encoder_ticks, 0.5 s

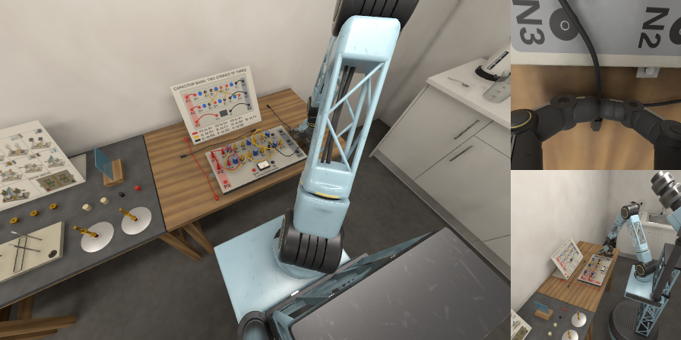R joints 38 33 -1 121 -7 18 -33, 507 -373 12, 8 -12 -99, 100 2 7, 0, tips 0 -8 157, 30 122 159, 0 11 159, -30 124 158. Torso joints 510. Base. Camera 4 173 790, 51 -24 -83, -43 -90 0
2483,2426,2042,3430,1969,2251,1669,0,0,-8,157,30,122,159,0,11,159,-30,124,158,510,0,0,2048

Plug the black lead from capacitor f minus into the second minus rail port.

2485,2401,2045,3431,1971,2276,1667,0,0,4,149,30,107,170,0,-10,147,-30,107,169,511,0,0,2048
